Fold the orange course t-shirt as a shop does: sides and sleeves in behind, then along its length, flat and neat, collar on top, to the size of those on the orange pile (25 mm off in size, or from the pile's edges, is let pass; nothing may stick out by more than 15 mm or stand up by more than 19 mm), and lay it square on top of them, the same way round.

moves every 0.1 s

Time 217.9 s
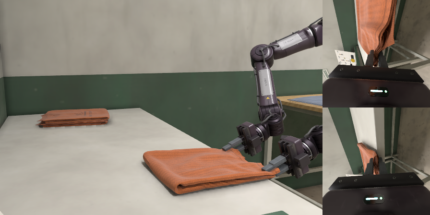C510 R557589510413538468535593513010e613507592 L576589459413538468535593513010e670507432

hold
R502500500500500500497 L501500501500500500497
hold
hold
hold
R501501501500500499497 L502501500500501500497
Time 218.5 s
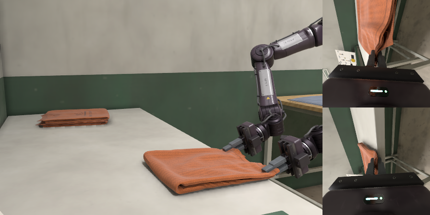C510 R557589510413537469535593513009e613508591 L575589459413537468535593513008e670507433

R501501501500500499505 L502501500500501500505
R502501501 L502501501
hold
hold
hold
R500498500 L500498499500500499500
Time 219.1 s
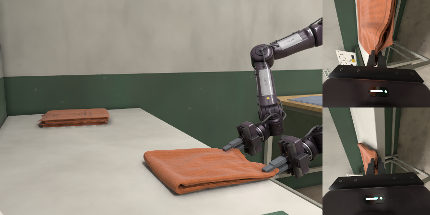C510 R557589510413537468535593512008e613508592 L576589459413537468535593512007e670507433

R498494499501500499500 L497494499501500498500
R496491499501500498500 L496491498501500498500
R494488498 L495488498501500498500
R493486498500500498500 L494486497
R494485498501500498500 L493485498501500498500
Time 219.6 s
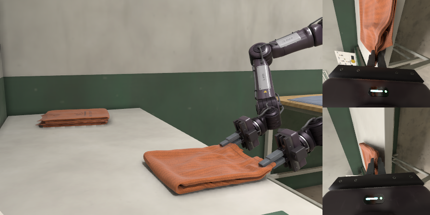C510 R554584509414541469539591514008e612505595 L572584458414541469538591514007e672505429

R494484498501500498500 L494485498501500497500
R493484497501500497500 L494483497501500497500
R493483498501500496500 L493482497501500496500
R493482498501500496500e499494506 L493482497501500496500
R492481497502500495500 L493482498502500496500
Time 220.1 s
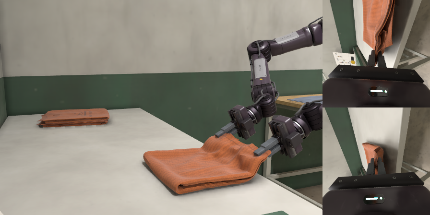C510 R550575507417547470544588516008e612502600 L568575457417547470544588516007e675502425

R492480496502500495500 L492480498502500495500
R492479498502500495500 L492479496502500495500
R492479498502500495500 L492479496502500495500
R491478496502500495500 L491479497502500494500
R490478497502500494500 L491478497502500494500
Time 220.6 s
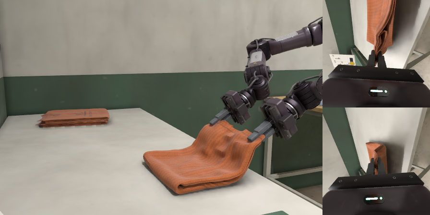C510 R544563505422556472553583520008e612501602 L563563455422557472553582519007e677501424

R490477497502500494500 L490477497502500494500e491494505
R491477496502500494500 L490477497502500494500
R490476496502500494500 L490476497502500494500
R490476497502500494500e495490484 L490477496502499494500
R491476496502500494500 L490475496502500494500
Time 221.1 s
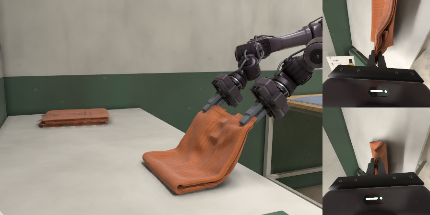C510 R538551503430566474562575523008e610498597 L557551452429566474562575523007e672498427

R491474497502500495500 L491474496502500494500
R492473497502500495500 L492473497501500495500
R492471497502501496500 L492471498501500496500
R493469498502501497500 L493469497501500497500
R494469498501500497500 L494468497501500497500
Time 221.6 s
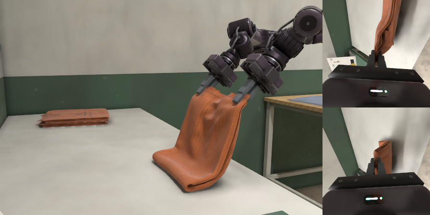C510 R533536501435572477568569525008e608491589 L551536450435572477568569524007e665491431

R494469498501500497500 L495469498501499497500
R495470498501500497500 L495470499501499496500
R496471498502500496500 L496471499501500496500
R496472499502500496500 L497472499501500496500
R498473499501500496500 L498474498501500496500
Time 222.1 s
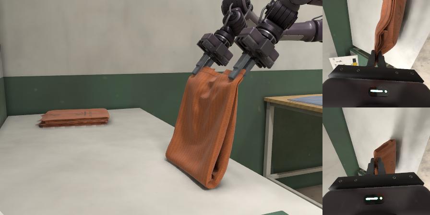C510 R530520500440577478573563527008e607481580 L548520449441577478573563526007e659482438

R499474500501500496500 L498474499502500496500
R499474500502500496500 L499474500502500496500
R500475500502500496500 L500475501501500496500
R502477500501500497500 L502477500501500497500
R502478501501500497500 L502478500501500497500
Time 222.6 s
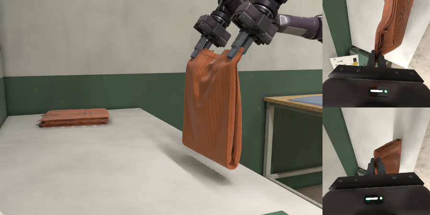C510 R529507500446582480577557528008e609471571 L547507449446582481577557528007e655471446

R502479501501500497500 L502479500501500497500
R502480501501500497500 L502480501501500497500
R502482501501501497500 L503482501501500497500
R502482501501501498500 L503483501500500497500
R501481501501500499500 L501483500
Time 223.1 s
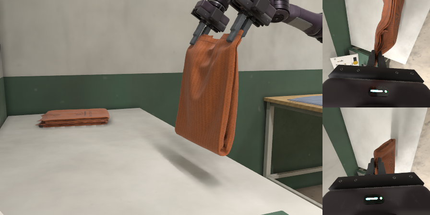C510 R528497499451585482580552529008e615460560 L546497449451585482580552529007e652460457

R503486502501500498500 L503486501500500499500
R507494501501500498500e512493484 L505491503e498490525
R507496503e494505508 L507494502501499499500e500498504
R503496507e492507511 L506496500501499498500e501502495
R503500505500500499500e497503503 Le500503497
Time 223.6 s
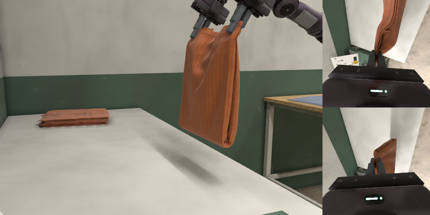C510 R528493499453586483581550530008e619456554 L546493449453587483582549530007e651455466

Re500501499
R505499502
hold
hold
hold
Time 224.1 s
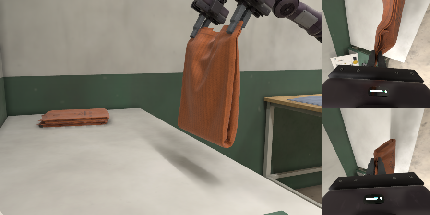C510 R528493499453587483581550530008e618456555 L547493449453587483582550530007e651455465

hold
hold
hold
hold
hold
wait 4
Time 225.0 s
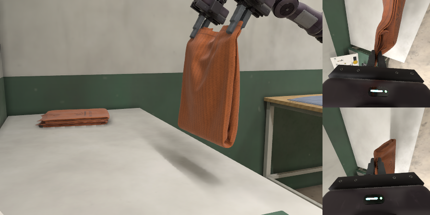C510 R528493499453587483581550530008e618456555 L546493449453587483581550530007e651455465

Le499511491
Le498519485
Le496520489
Le497519493
Le497521496
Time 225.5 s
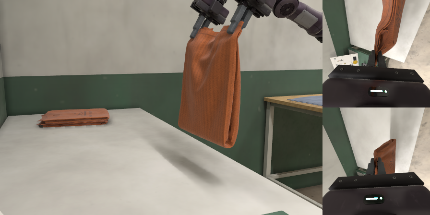C510 R528493499453587483581550530008e618456555 L547493449453587483581550530007e650464459

Le497523498
Le498523500
Le497524503
Le497525505
L503499501e498523506
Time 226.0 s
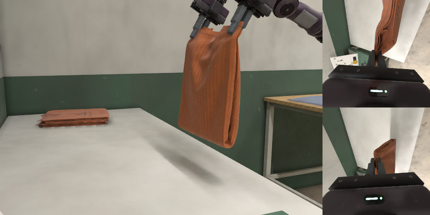C510 R528493499453587483581550530008e618456555 L547493449453587483582550530007e648477460

L503499501e499520506
Le499518506
Le500517505
Le500514505
Le501511502
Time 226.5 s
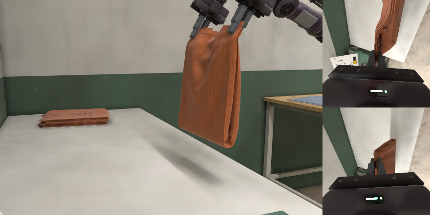C510 R528493499453587483581550530008e618455555 L547493449453587483582549530007e648489464

Le501510502
Le501508502
hold
Le501503500
hold
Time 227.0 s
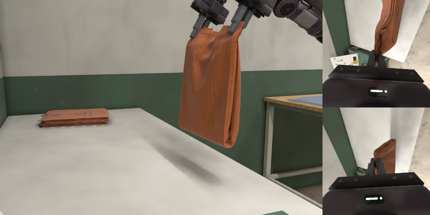C510 R528493499453587483581550530008e619455554 L547493449453587483582550530007e648494466

Re497505502
Re492513506
Re491518507
R504501502e492520505
Re494521502
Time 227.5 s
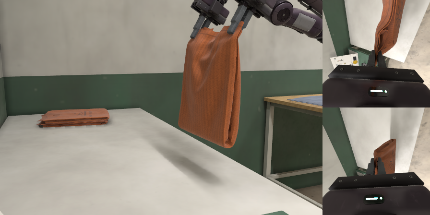C510 R528493499453587483581550530008e615463558 L547493449453587483581550530007e649495466

Re496523501
R503499501e497523498 L503499500
Re499522497
Re500524494
Re501526493
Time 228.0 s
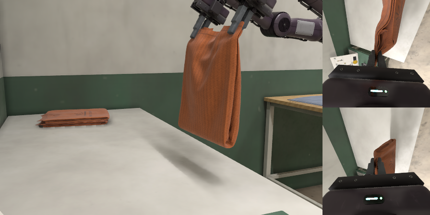C510 R528493500453587483581550530008e613476557 L547493449453587483581550530007e649495466

Re502524494
Re503521495
R503499501e503517496
Re503514497
Re503513497
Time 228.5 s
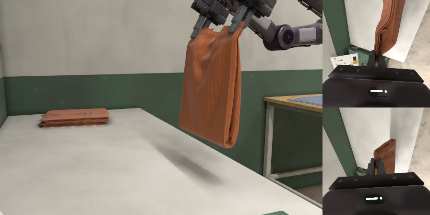C510 R529493500453587483581550530008e616489553 L547493449453587483581550530007e649495466

Re503510497
hold
Re501504500
Re502505498
hold
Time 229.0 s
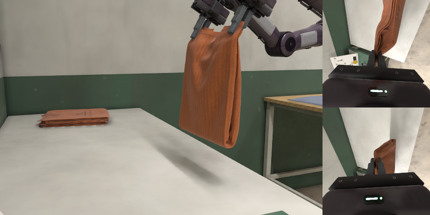C510 R529493500453587483581550530008e617495552 L547493449453587483581550530007e649495466

Re501500498
R503500503 L504499502
R506500505500500501500 L506500504499500501500
R508500507 L508500507499500502500
R509501509499500502500 L510500509499499502500
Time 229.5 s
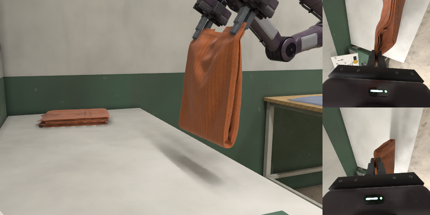C510 R531493502452586482580551530008e618499552 L549494451452586482580552530007e649498466

R510500510 L512500510499499502500
R511501511499499502500 L513501511499499502500
R512501512499499503500 L514501512499500502500
R513502513499499503500 L515501513499500503500
R514501513499499503500 L516501514499499503500e508518498
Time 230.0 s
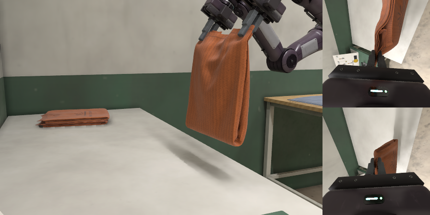C510 R536495508448583480577556530008e621510555 L556494457447583480577556530007e652508468

R514501514499499503500 L517502514499499503500e508517497
R515502515499499503500 L517502514499499503500
R515502514499499503500 L517502514499499503500
R515502514499499503500 L517502514498498503500
R515502515498499503500 L518502514498498503500
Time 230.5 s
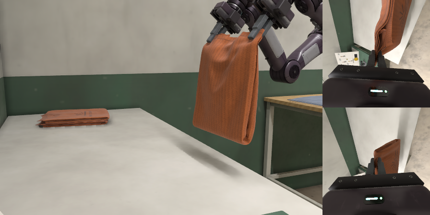C510 R544496516443579476573562530008e626520559 L565496465443579476573562530007e657518467

R515502515498499503500 L518502514499499503500
R515501514499499503500 L517501515499499503500
R514501514499499503500 L516501514499499503500
R514501513499499503500 L515502512499499503500
R513502512499499503500 L515501512499499503500
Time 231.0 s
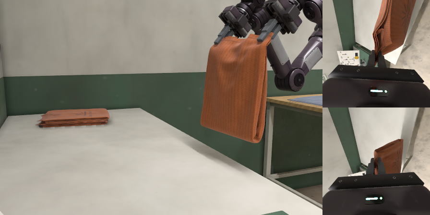C510 R551497523439574473568567530008e632529561 L573497473439574473568567530007e662524466

R512501511499499503500 L514501511499499503500
R511501510499499503500 L512501510499500503500
R510500508 L511501509499500502500
R508500507500500502500 L510500507499499501500
R507500506 L508500505499499501500
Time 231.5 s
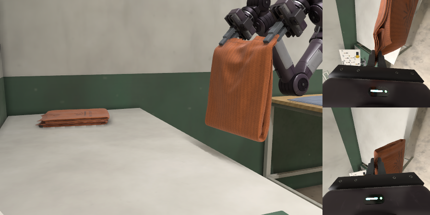C510 R556498528436571471565570529008e636534562 L579498478436571471565570529007e665527463

R504500504500500501500 L505500503
L503500502500500501500
hold
R502499500
R502499500
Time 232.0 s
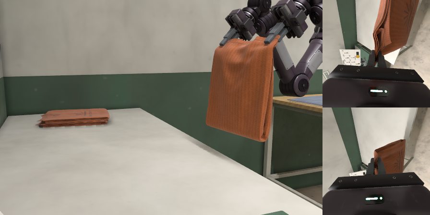C510 R557498529436571471565570529008e637535563 L580498478436571471565571529007e665527463

hold
hold
L502498499
hold
hold
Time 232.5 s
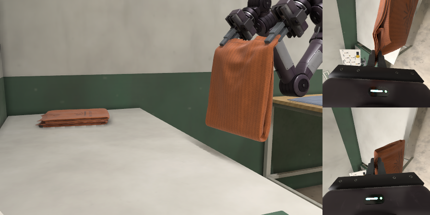C510 R557498529436571471565570529008e637535563 L580498478436571471565571529007e665527463

hold
hold
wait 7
B501499500
B503495499
B505490498
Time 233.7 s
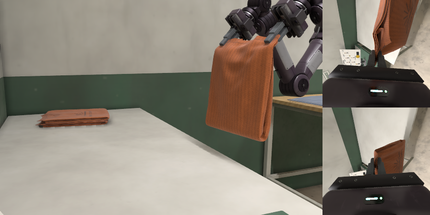C510 R557498529436571471565570529008e637535563 L580498478436571471564571529007e665527463

B508484497
B512479497
B515474496
B517469495
B520464494
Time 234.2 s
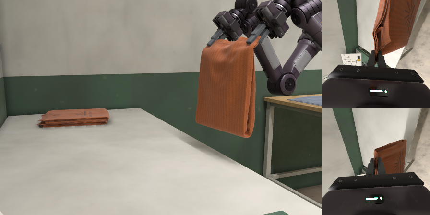C510 R545498541435571473565570529008e626535574 L567498490435571472565571528007e653527474

B522460493
B524456493
B526452492
B528449492
B530446491
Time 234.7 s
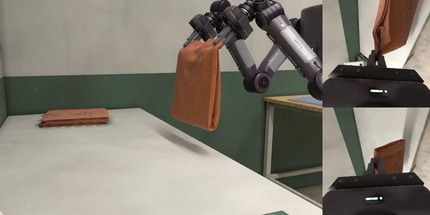C510 R524498565435571474566570527008e606535596 L545498513434571474566571526007e630527495

B531443491
B533441490
B533439490
B534438490
B535437490
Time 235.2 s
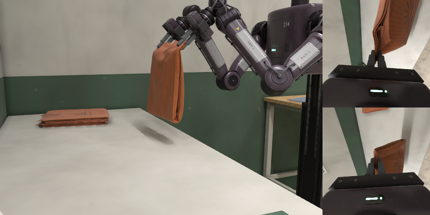C510 R497498598434571477567570524008e580535625 L516498545434571476567571524007e600527523

B535437489
B534437489
B534437490
B534438490
B533440490
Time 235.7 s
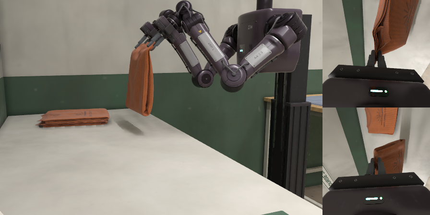C510 R470498633433571479568570521008e554535657 L487498580433571479568571521007e570527554

B532442491
B530444491
R502498499500500501500 B529447491
B528450492
R502499499 B526454493
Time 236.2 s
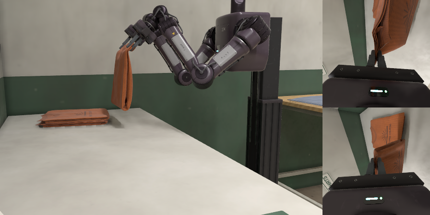C510 R449498662432571481568571519008e533535686 L464498609432571481568571519007e545527582

B523457493
B521461493
B519466494
B516471495
B513476496
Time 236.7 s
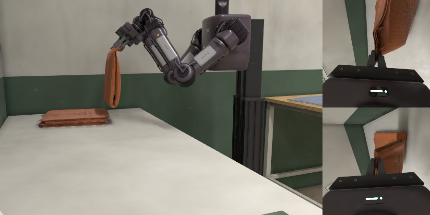C510 R433498687431571483569571517008e519535706 L446498633432571483569571517007e528527602

B511481497
B508486498
B505492499
hold
hold
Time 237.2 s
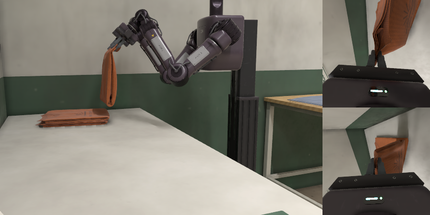C510 R428498694431571484569571517008e514535712 L441498640431571483569571517007e523527608

hold
hold
hold
hold
hold
